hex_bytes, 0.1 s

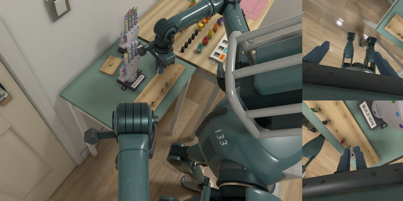R 76 745 634, -1 100 0, -58 -1 81, 14. L -11 567 189, 0 100 0, 24 0 97, 110. Base. Camera 877, 5 84 54, 100 -5 0

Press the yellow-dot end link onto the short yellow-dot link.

85984E6E97F57F8764FFB800800800800800800000800800800
